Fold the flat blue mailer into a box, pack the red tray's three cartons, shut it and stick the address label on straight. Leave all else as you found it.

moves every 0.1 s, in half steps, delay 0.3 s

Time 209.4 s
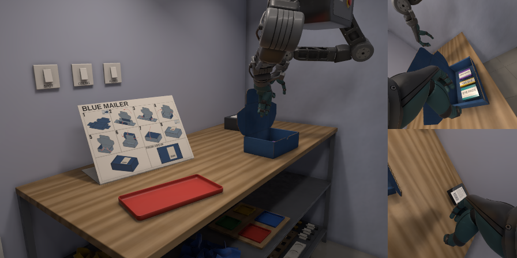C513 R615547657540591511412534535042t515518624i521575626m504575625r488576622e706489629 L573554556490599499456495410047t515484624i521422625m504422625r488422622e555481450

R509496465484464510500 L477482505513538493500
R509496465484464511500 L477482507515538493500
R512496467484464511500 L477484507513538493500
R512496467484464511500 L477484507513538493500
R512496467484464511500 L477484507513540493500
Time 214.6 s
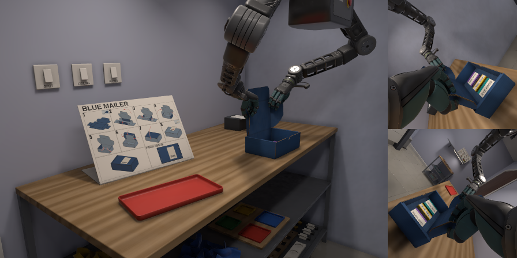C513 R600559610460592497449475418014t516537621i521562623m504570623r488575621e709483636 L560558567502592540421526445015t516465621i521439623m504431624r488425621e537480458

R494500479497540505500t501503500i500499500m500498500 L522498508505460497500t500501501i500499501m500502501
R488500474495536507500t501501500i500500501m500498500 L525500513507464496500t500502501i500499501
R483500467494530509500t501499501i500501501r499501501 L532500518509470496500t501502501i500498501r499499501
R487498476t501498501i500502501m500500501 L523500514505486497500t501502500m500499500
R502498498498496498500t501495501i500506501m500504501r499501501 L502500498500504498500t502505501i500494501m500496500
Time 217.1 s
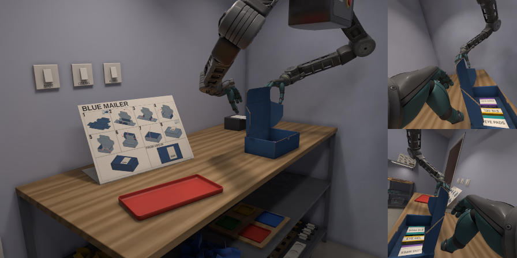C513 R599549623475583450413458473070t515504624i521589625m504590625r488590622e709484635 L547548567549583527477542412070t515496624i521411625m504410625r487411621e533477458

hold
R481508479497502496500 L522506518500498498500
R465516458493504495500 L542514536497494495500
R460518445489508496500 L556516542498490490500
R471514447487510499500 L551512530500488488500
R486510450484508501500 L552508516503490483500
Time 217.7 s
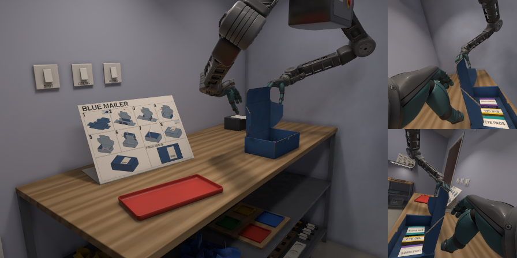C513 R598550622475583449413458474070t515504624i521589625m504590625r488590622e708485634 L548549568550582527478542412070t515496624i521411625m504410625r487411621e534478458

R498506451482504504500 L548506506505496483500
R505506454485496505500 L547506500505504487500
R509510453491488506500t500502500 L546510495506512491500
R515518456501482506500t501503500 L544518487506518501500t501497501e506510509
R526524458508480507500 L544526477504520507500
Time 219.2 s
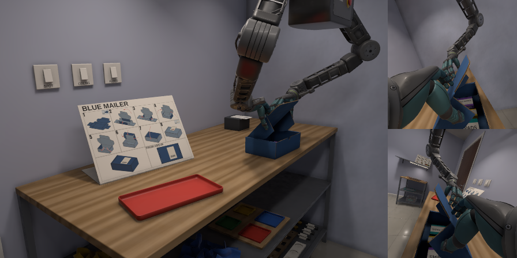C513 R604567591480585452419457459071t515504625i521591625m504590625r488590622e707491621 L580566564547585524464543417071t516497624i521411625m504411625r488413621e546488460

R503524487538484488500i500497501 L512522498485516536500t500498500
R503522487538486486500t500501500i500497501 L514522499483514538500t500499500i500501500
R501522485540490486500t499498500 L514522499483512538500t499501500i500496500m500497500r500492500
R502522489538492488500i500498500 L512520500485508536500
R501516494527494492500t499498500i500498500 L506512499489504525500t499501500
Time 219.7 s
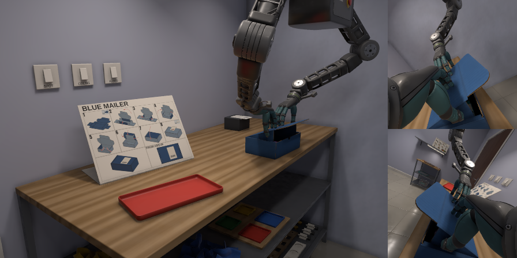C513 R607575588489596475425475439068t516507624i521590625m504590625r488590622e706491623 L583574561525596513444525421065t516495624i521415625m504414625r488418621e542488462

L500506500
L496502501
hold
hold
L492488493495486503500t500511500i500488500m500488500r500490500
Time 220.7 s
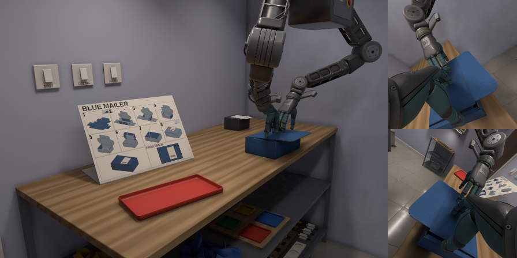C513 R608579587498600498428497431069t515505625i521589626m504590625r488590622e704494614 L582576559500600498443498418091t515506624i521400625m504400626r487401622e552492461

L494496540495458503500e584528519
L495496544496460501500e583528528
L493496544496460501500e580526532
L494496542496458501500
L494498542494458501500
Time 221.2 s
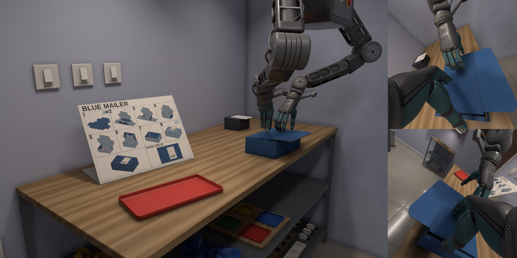C513 R608579587498600498428497431069t515505625i521589626m504590625r488590622e704494614 L580573565499600490476490403096t516512623i521394624m504394625r487393622e568496461

R503500495i499500500 L494498542496460501500
R518488470502506498500 L494504538496464503500
R534476440503510495500 L496514529496470501500
R549478420e540462428 L501532516498482500500
R550490424e534460440 L499542506500492500500
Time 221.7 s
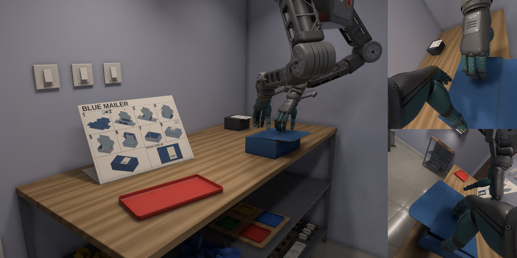C513 R608579587498600499428497431069t515505625i521589626m504590625r488590622e705494614 L578572576503599487511486402096t516512623i521394624m504394625r487393622e588501471

R550498428 L504542497500498502500
R552500426i501501500 L509534492
R552502426 L511522494
R547502431
R529500455
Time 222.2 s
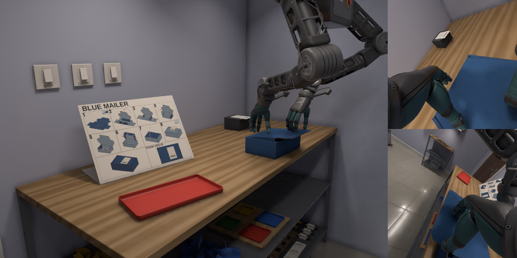C513 R618576571500600500425500434069t515505625i520589625m504590625r488590622e713485601 L577580580504599485526485405096t516512623i521394624m504394625r487393622e595503478

R514500481
hold
hold
hold
R500520502
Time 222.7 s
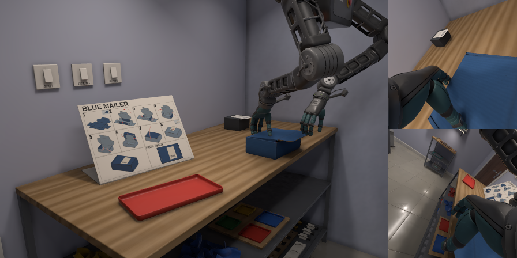C513 R628576557500600500425500434070t515505625i521590626m504590625r488590622e717479593 L578582579504599485526485405096t515512623i521394624m504394625r487393622e596503478

R500540502
R500550500502500502500
R500546498503500504500 Li501501501
R500544498505500503500
R500544500505500503500e486516491
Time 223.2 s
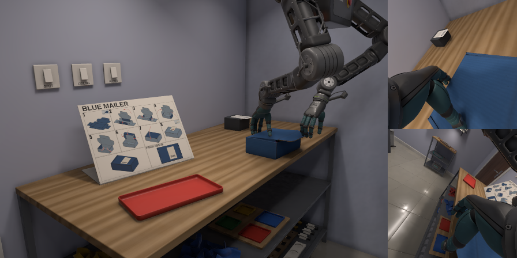C513 R628580558500600500425500434070t515505625i521590625m504590625r488590622e715481594 L578582579504599485526485405096t515512623i521394624m504394625r487393622e596503478

R500542502505500503500
R502542502505500503500 L498500500498500498500t499499500
R501540504507500503500r499501501 L498496502491500498500e483508508
R496536503505500503500 L497492505483500495500e467516517
R489516508505502503500 L498486509474500493500i500501500e456524534
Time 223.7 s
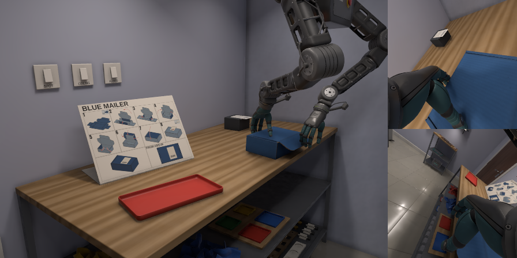C513 R628590557496600503425499434070t515505625i521590625m504590625r488590621e712485594 L579582579504599485526485405096t516514623i522395624m504394625r487393622e596503478

R485498515r498500500 L499484513467500490500e453528549
R481484518 L499484513465500491500e453528557
R478480521502500502500 L500486510465500491500e453526559
R476476523 L502488508469500490500i501507503e454520554
R474474524 L503490505474502491500i502511504e457514548
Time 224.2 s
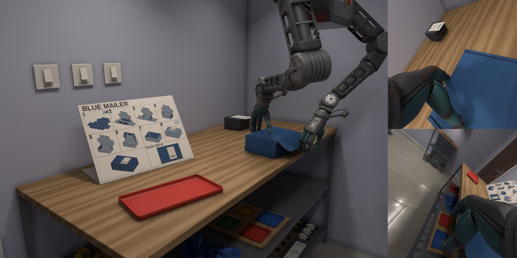C513 R627596558493600507425500434070t515505625i521590625m504590625r488590622e709488594 L578580580508595469525468408096t515512623i521392623m504394625r487393622e588507484

R472472524 L504494501478502492500i503514505e465510538
R472470524 L506498501482502493500i503517506m501503501e472508530
R478468521500504500500r495500499 L506498499487502495500i503518506
R481468518r495500499 L504498501491502496500i503517505e479502519
R481470516 L504500499493502495500i502515504
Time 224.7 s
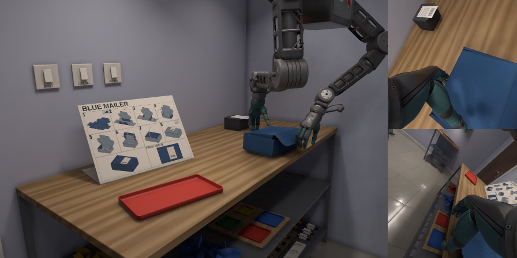C513 R623590562493599508426500433070t515505625i521590625m504590625r490590622e710487595 L577576582514584448523446419096t515513623i519387621m503393625r487393622e577512497

R479472519r497501500 Lm500499500
R478476521 L503504495506500501500i501508502
R478482521 L505506493517500503500
R481490516503502505500r499501501 L503510487528500506500e516488441
R486498511508502509500 L503514485535502509500i500505501e518484427
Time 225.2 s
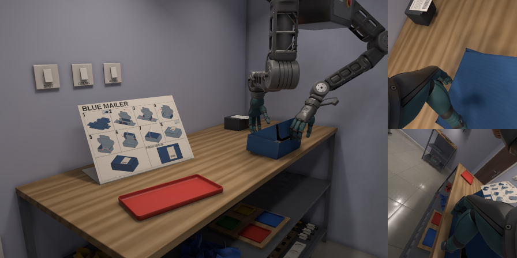C513 R618584566493599508425500434070t515505625i521590625m504590625r486589621e711486595 L578576581515580442521440423096t515512623i522402626m504394626r487393622e573513501

R495504505513502512500r500501500 L505518485539502510500i500503500
R500506498513502512500r500501500 L503522483541502510500t501498501i500501500
R504502491513502512500 L502524481541500510500i500499500
R510498488510502510500 L504524481539500510500t500494502
R519488482503502505500 L505522485533502510500t499492503i500499500
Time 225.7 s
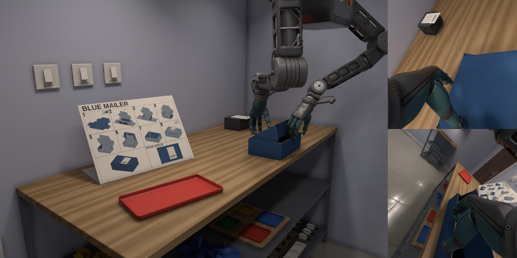C513 R615582569489599513425500434070t515505625i521590625m504590625r487589622e711486594 L578578581511591461524459412096t516515622i521407627m504393626r487393622e576510488

R525478481494502499500r497503499 L503522487526502507500t499491503i501499500
R536470497485504495500r497503499 L500518492520502506500t498492503i501500500
R554468513480506492500r500501500 L501512494515502505500t497492502i501500500
R562464532478510492500r501499500 L502508498511502504500i501500500
R559464537478510494500r502499500 Lt496494502
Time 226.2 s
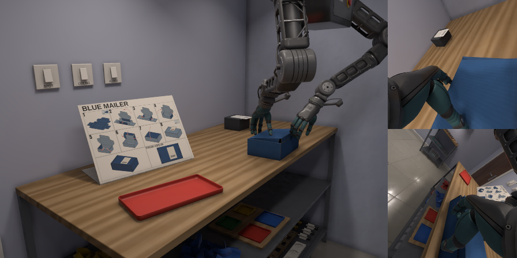C513 R619581566484597518425500434070t515505625i521590625m504590625r487590622e714481590 L579582579504599486526486405096t517515622i520402626m504393626r487393622e577505475

R538474525485506497500r501499500 Li501500500
R515490511 Lt496494502
R500498500498500498500
Lt497493502i501500500
hold
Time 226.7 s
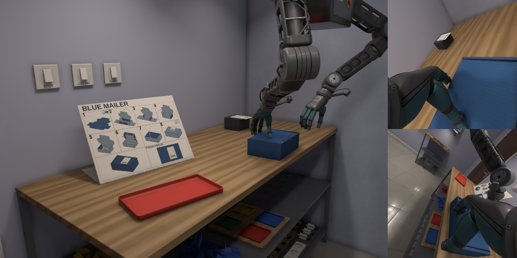C513 R632573571490599502421493439070t515505625i521590625m504590625r487590621e722473608 L579583579502600493527493404096t516513623i521400626m504393626r487393622e578504473

hold
R499492525499508515500t500511500i500489500m500488500r500488500 L489494498491494498500
R496482552498514529500 L483482497480486494500t496493502
R499478572496518538500t500511500i500489500m500488500r500488500 L479464498480484492500i500501500
R496476570496520538500t500503500m500495500r500495500 L483448495485488495500t501494501i499504501m500506500r500506500
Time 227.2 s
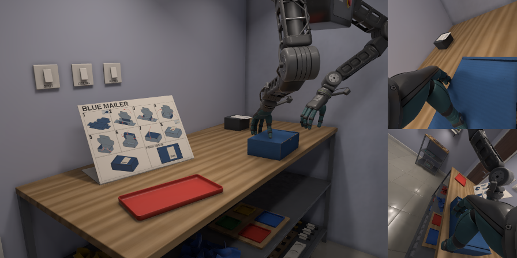C513 R632573571491600501421493440070t515505625i521590625m504590625r487590621e722473609 L579583579502600493527492404096t516513623i521399626m504393626r487393622e578504473

R495478566496520538500t500502500i500496500m500497500r500497500 L483442485493500497500t503490500i499512500m500512500r500512500
R493476567496520538500t500503500 L488444482500514500500m500511500r500512500
R492478569498520537500i500497499m500499500r500499500 L490458482502526500500t501493499i500507499m500511500r500512500
R491480567497520535500t500510499i500493499m500496500e486496540 L492472481502532498500t500492499i500508499m500511499r500512500
R488484568497520533500t500501500i499500500m500499500 L492482481499536496500t500489500i500510500m500512500r500512500
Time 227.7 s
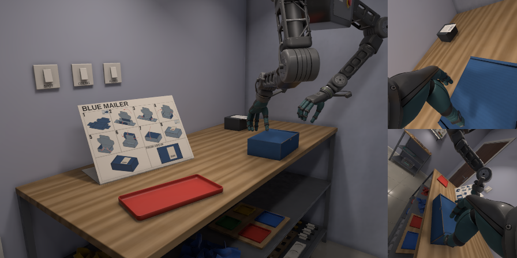C513 R630567586463593502418468452044t515516625i521576626m504575625r487576622e723467629 L575574576508598480534478409084t514501625i521405627m504400626r487400622e578505475

R481486573496522531500t500504500i500497500m500495500r500495500 L492486481497538496500t500490500i500505500m500512500r500511500
R473492577496526529500t500506499i500498500m500498500 L492486481497538496500t500496500i500505500m500505500r500505500
R470498580495528524500t500502500i500497500m500497500r500496500 L494488479497538495500t500498500m500504500r500503500
R458506584492530518500t500508498i500496499m500498499 L494490479497538495500t500498500i500503500m500501500
R447514591491534514500t500498500i500501500m500501500 L492490481497540495500t501490498i500507499m500504499
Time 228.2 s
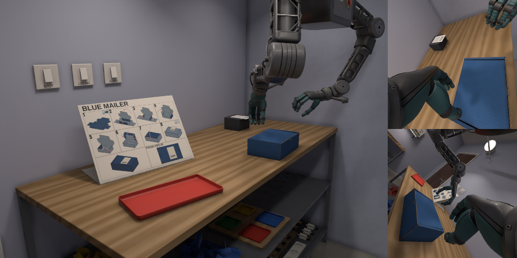C513 R626562604438578508424443468035t515522624i521572625m504572625r487574622e719466639 L573567572504598479508478403053t515486625i521420626m504418625r487419622e565501469

R440518594490536510500i500501501m500500501 L494488481497540495500t500497500i500502500m500501500r500501500
R438520595491536508500t500496501m500500501 L494488481497538496500t500502500i500498500
R438520597491536508500 L494488481497538496500
R438522597489538508500 L494490481497538495500
R438522597489538508500 L492488479497538495500
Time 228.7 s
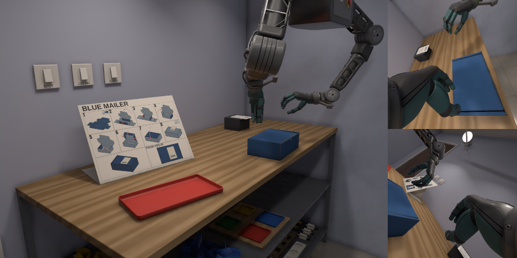C513 R615564626431569521429431492029t515526624i521569625m504570625r487570622e716475634 L571564566500597476474477406039t515479624i521426625m504423625r488422622e551497468

R436520597489536506500e454558473 L494490481497536496500
R436520597489536506500e446558476 L498492488497524496500
R436520597489536506500
R441520590491534508500
R447516580491532506500 L500500500500500500500
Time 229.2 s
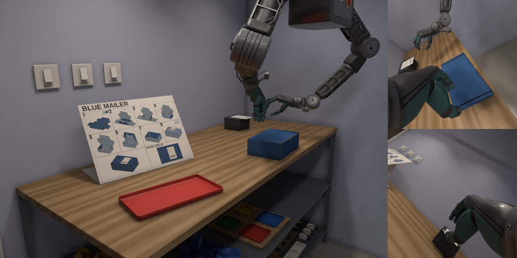C513 R600569651435567536436426520030t515524624i521570626m504569626r487570622e707489626 L569561561494597475445476420046t515483624i521422625m504422625r488422622e541493469

R465510556495522503500
R482506530496512501500
R496504511
R498500502500502500500
hold
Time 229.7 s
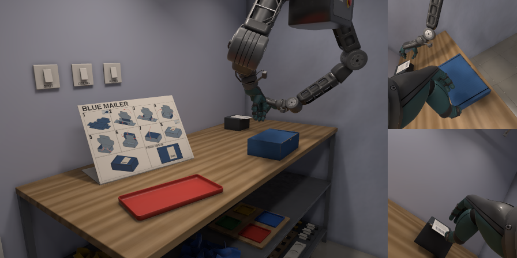C513 R586574672443567548448426542030t515525624i521570626m504569626r487570622e692502621 L569560561494596474441476423046t515483624i521422625m504422625r488422622e539492470

hold
hold
R497522507508500511500t500503499i500497499m500499499r500498500
R490540512519502521500t500507499i500494499m500497499
R483546516521500524500t500502500i500498500m500499500
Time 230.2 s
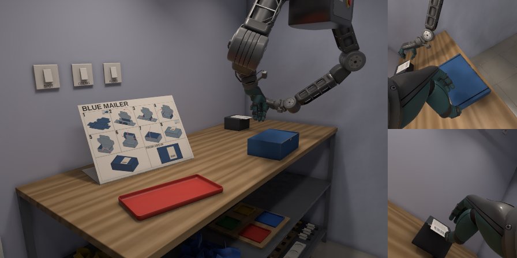C513 R586574674444567548449426544030t515525624i521570626m504569626r487570622e691502620 L569560561494596474441476423046t515483624i521422625m504422625r488422622e539492470

R481536516517500521500t500504500i500497500m500499500 L500500500
R479524519511500512500t500497501i500502501
R476514521506500507500i500502500
R474508524503500504500i500502500
R476506523503500504500
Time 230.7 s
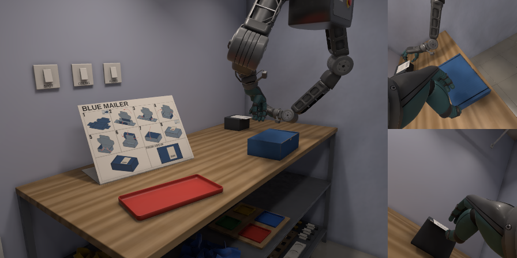C513 R583581677435552556461414534023t515529624i521566625m504568625r488568622e677508624 L569560561494596474441476423046t515483624i521422625m504422625r488422622e539492470

R484504513
hold
hold
R502500502t500506500i500495500m500496500r500495500
hold
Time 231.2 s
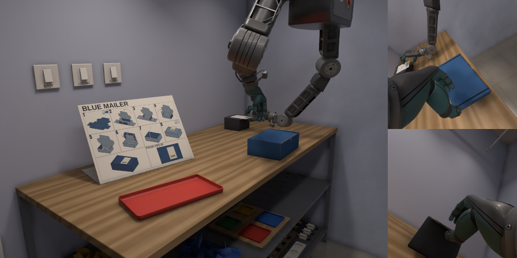C513 R577583682433546558465411531026t515526624i521567625m504567625r488568622e665510627 L569560561494596474441476423046t515483624i521422625m504422625r488422622e540492470

Ri500495500m500496501r500495500
Rt500505500i500494500m500496500r500495500
Rt500504500i500495500m500495500r500495500
Rt500504500i500494500m500495500r500495500
Rt500505500i500494500m500495500r500495500
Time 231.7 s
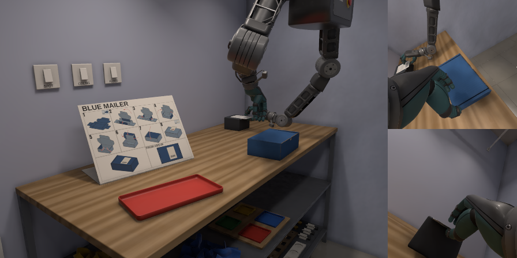C513 R577583682433547558465412531016t515532624i521562625m504564625r488563622e665510627 L569560561494596474441476423046t515483624i521422625m504422625r488422622e540492470

Rt500505500i500494500m500495500r500495500
Rt500505500i500495500m500495500r500495500
Rt500505500m500495500r500496500
Rt500504499i500496499m500500499r500494500
Rt500508497i500494498m500499499
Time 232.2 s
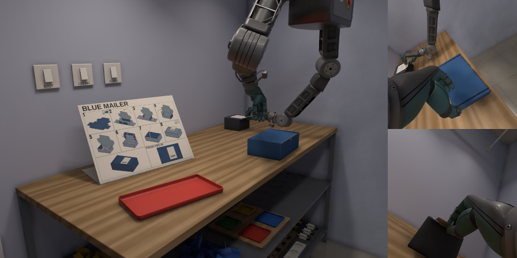C513 R577583682433547558465412531002t515538625i521554626m504556625r487555622e665510627 L569560561494596474441476423046t515483624i521422625m504422625r488422622e540492470

Rt501512495i499492497m500498498r500497499
Rt501513495r501497498
Rt501514495i499492497m500497499
hold
Rr500498499
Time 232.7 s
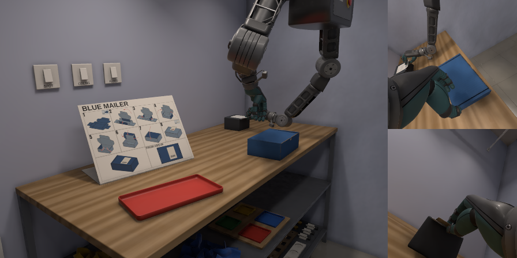C513 R577583682433547558465412531000t515539625i521552626m504553625r487550622e665510627 L569560561494596474441476423046t515483624i521422625m504422625r488422622e540492470

hold
hold
R500488500
R500472500
R500460500
R500454498
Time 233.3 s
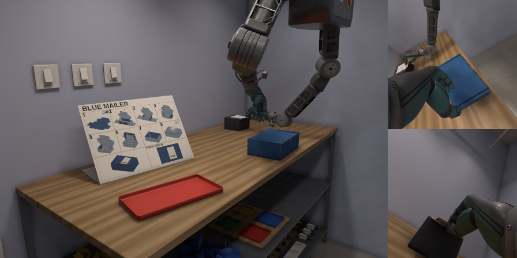C513 R577583682433547558465412531000t515540624i521551626m504552625r487551622e665510627 L569560561494596474441476423046t515483624i521422625m504422625r488422622e540492470

R498442500
R494432501e553482501
R497432496e551482500
R499438486
R505454464
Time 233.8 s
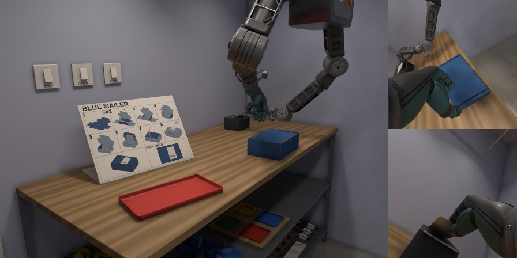C513 R577573682433547558465412531000t515541624i521551626m504553625r487549621e675508626 L569560561494596474441476423046t515483624i521422625m504422625r488422622e540492470

R509470443500498500500
R515486423
R518496410500498500500
R518502402500498500500t501511496i499492497m501496498
R518502400500498500500
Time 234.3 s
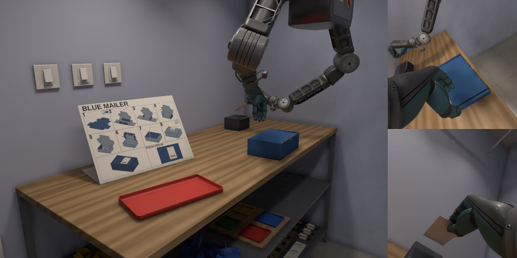C513 R577560676433547558464412531000t515541624i521551626m504553625r487549621e687504623 L569560561494596474441476423046t515483624i521422625m504422625r488422622e540492470

R518502402500496500500
R520502402e519490465
R520502402
R518504402500498500500
R518504402498496498500
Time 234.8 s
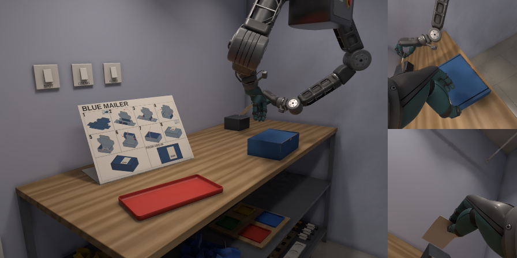C513 R582559652433548556463412530000t515541624i521551626m505553625r487549621e693502611 L569560561494596474441476423046t515483624i521422625m504422625r488422622e540492470

R518502402
R519502404
R518502402500498500500
R518504402500496500500
R518502402
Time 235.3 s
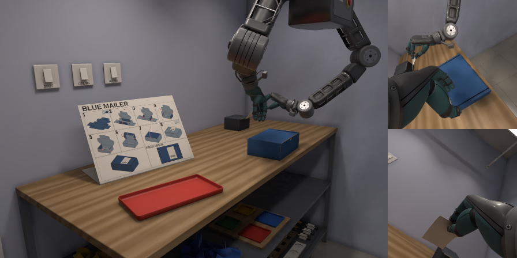C513 R587560628432549554462413530000t515541624i521551626m505553625r487549621e697500601 L569560561494596474441476423046t515483624i521422625m504422625r488422622e540492470

R518502402
R518502402500498498500
R521504404500496498500e495494468
R519502404e492496469
R518502408498498500500
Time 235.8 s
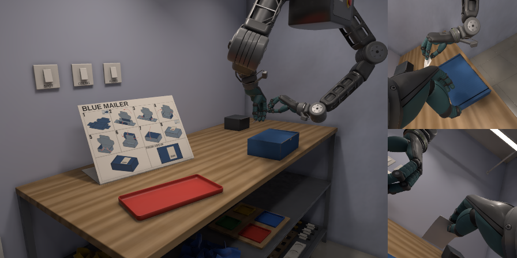C513 R591560603431549553461413530000t515541624i521551626m505553625r487549621e697497591 L569560561494596474441476423046t515483624i521422625m504422625r488422622e540492470

R515500417498498500500
R513502442
R506502472t502510497m500495497
R500502492
R500500498
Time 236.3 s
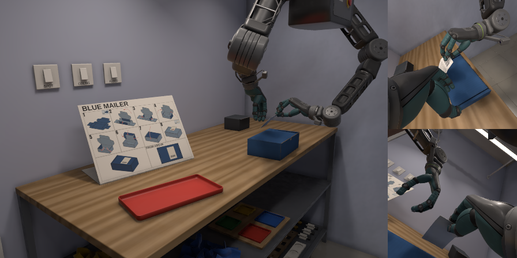C513 R596561580430550551460413530000t515541624i521551626m505553625r487549621e695496582 L569560561494596474441476423046t515483624i521422625m504422625r488422622e540493470

hold
hold
hold
R500510502498498500500
R498520502498496500500
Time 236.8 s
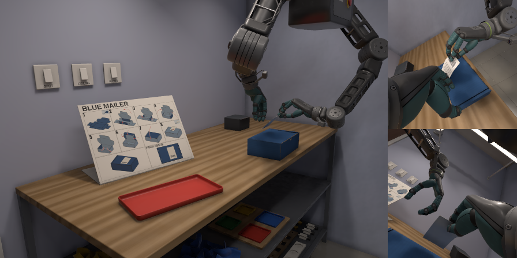C513 R597561576430550551460413529000t515541624i521551626m504552624r487549621e694496580 L569560561494596474441476423046t515483624i521422625m504422625r488422622e540493470

R498526502498496500500
R498524500
R502522500
R502522498
R507524494498500498500
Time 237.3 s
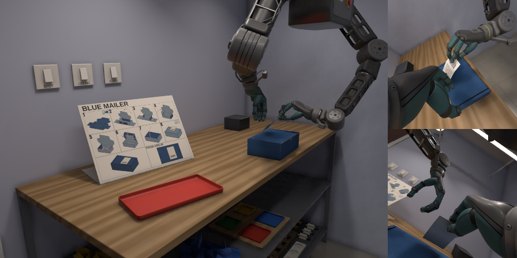C513 R596564576429550549460413529000t515541624i521551626m504552624r487549621e693497581 L569560561494596474441476423046t515483624i521422625m504422625r488422622e540493470

R511528492497500496500
R514530491494500493500
R512530491494500491500
R512530491494500491500
R511530492494500491500
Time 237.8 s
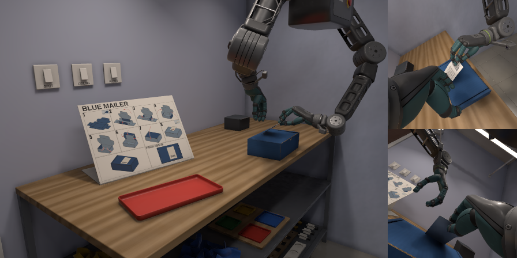C513 R598570575429551549459414530000t515541624i521551626m504552624r487549621e689499581 L569560561494596474441476423046t515483624i521422625m504422625r488422622e540493470

R509532494492500489500
R507530496491500488500 L503502504
R505520497494500491500 L522516516
L543530532
L556538542
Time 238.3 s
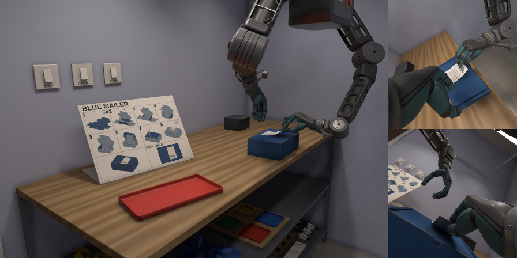C513 R601578573433559545453419535000t515541624i521551626m504552624r487549621e687499579 L569560561494596474441476423046t515483624i521422625m504422625r488422622e540493470

L556538544
L554538542
L551536540
L539534531
L526530517
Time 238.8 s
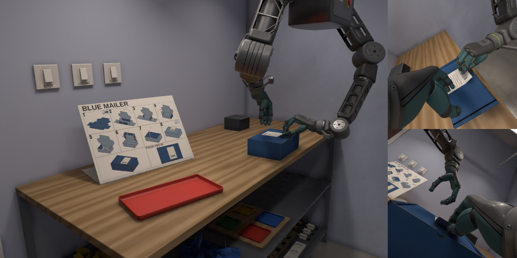C513 R601580572436563544450422537000t516540625i521551626m505552624r487549621e687499579 L579567568494596474441476423046t515483624i521422625m504422625r488422622e546500477

Rt501511496m500496498r501498499 L515528505
L509526502
L506526501
L506526501
L506516499
